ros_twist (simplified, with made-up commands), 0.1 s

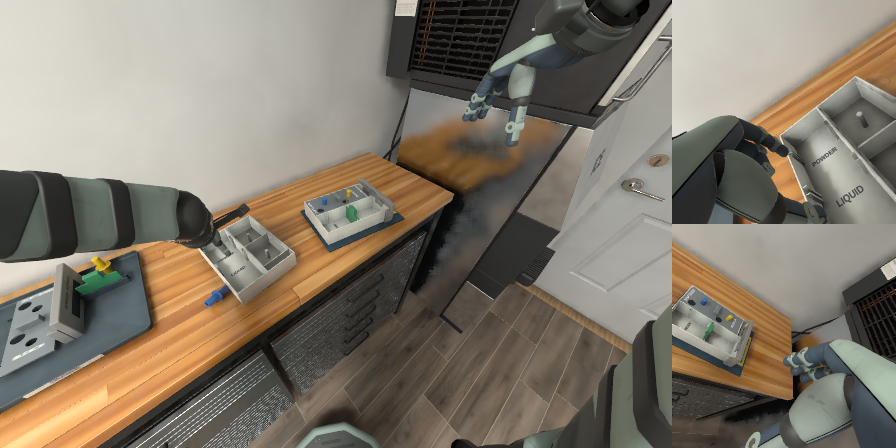R 444 -286 1457, 0 1 -100, 100 0 0, 81, tips 13 -10 103, 18 89 104, 3 90 105, -11 90 102. L 536 222 1167, 16 -12 -98, -72 -70 -3, 38, tips 13 -3 105, 13 -71 105, 5 -37 62, -8 -34 56. Base. Head -8 43. Camera 136 -12 1579, 72 -10 -68, -14 -99 0

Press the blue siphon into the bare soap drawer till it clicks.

right_twist: {linear: {x: 0.003, y: 0.003, z: 0.000}, angular: {x: 0.00, y: 0.00, z: 0.00}}
right_gripper: {position: 0.081}
right_thumb: {thumb_x: 0.000, thumb_y: 0.000, thumb_z: 0.000}
right_index: {index_x: 0.000, index_y: 0.000, index_z: 0.000}
right_middle: {middle_x: 0.000, middle_y: 0.000, middle_z: 0.000}
right_ring: {ring_x: 0.000, ring_y: 0.000, ring_z: 0.000}
left_twist: {linear: {x: -0.172, y: 0.070, z: -0.020}, angular: {x: -0.39, y: -0.35, z: 0.62}}
left_gripper: {position: 0.028}
left_thumb: {thumb_x: 0.000, thumb_y: -0.035, thumb_z: 0.009}
left_index: {index_x: -0.001, index_y: 0.032, index_z: 0.001}
left_middle: {middle_x: 0.000, middle_y: 0.000, middle_z: 0.000}
left_ring: {ring_x: 0.000, ring_y: 0.000, ring_z: 0.000}
cmd_vel: {linear: {x: 0.000, y: 0.000}, angular: {z: 0.00}}
head: {pan: 0.00, tilt: 0.00}
